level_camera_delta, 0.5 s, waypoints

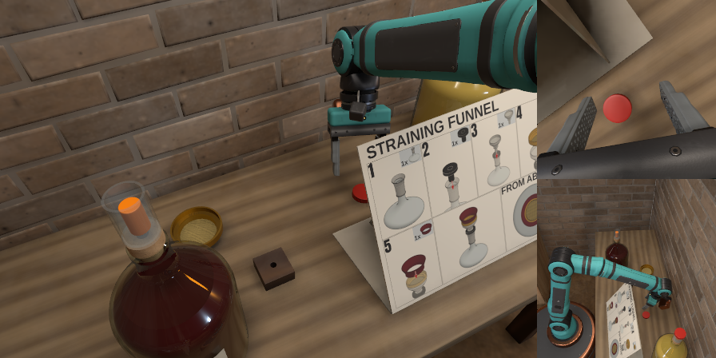R 144 513 542, 0 92 -38, -100 0 -2, 72. Camera 619, -5 70 71, 100 7 0

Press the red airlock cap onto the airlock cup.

R529561522501500499500
